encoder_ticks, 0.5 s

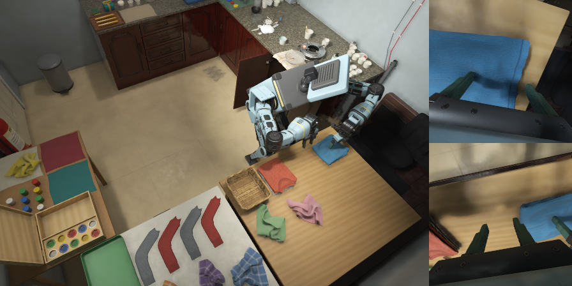R joints 135 27 -91 130 84 -89 98, 404 -62 850, 25 3 -97, -10 99 1, 53. L joints 142 38 -112 116 96 -78 76, 465 169 793, 0 7 -100, -3 100 7, 110. Torso joints 276. Base. Camera 1034 -1111 2361, -50 27 -83, 44 90 3
3582,2351,1012,3529,3004,1039,3164,53,3662,2475,775,3363,3145,1164,2915,110,276,0,0,2048

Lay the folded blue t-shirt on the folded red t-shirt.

3580,2345,1007,3529,2996,1039,3164,53,3678,2470,804,3356,3167,1140,2686,104,278,0,0,2048
